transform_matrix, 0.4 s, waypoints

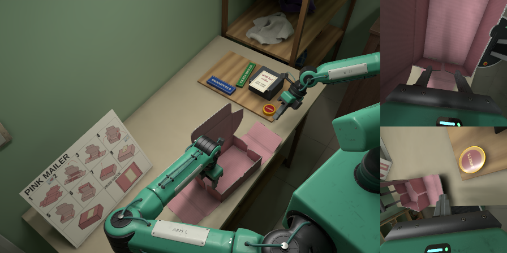R 499 -287 90, 14 57 -81, -2 -82 -58, 0. L 479 118 82, 1 2 -100, -100 -9 -1, 59. Base. Camera 0 525 1253, 48 -36 -80, -65 -75 -6
right matrix: 0.990 -0.024 0.136 0.499 -0.098 -0.817 0.568 -0.287 0.098 -0.576 -0.811 0.090; gripper: 0.000
left matrix: 0.088 -0.996 0.007 0.479 -0.996 -0.088 0.015 0.118 -0.014 -0.008 -1.000 0.082; gripper: 0.059
base: 0.000 0.000 0.000

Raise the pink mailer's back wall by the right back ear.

right matrix: 0.993 -0.116 -0.020 0.501 -0.067 -0.694 0.716 -0.288 -0.097 -0.710 -0.697 0.039
left matrix: 0.093 -0.996 -0.008 0.479 -0.996 -0.093 -0.005 0.119 0.004 0.009 -1.000 0.071; gripper: 0.060
base: 0.000 0.000 0.001
